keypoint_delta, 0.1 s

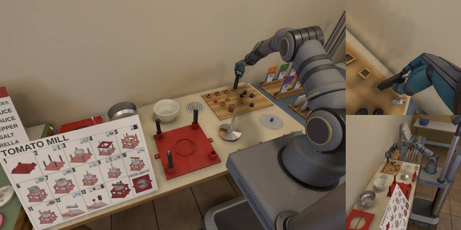R 359 511 871, 1 100 0, -31 0 95, 13, tips 13 21 104, 13 56 106, 5 37 62. Base. Camera 1409, -4 68 73, 100 6 0

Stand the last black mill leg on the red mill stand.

R501507500497500506501500494t500504500i500494500m500500500 B500500500
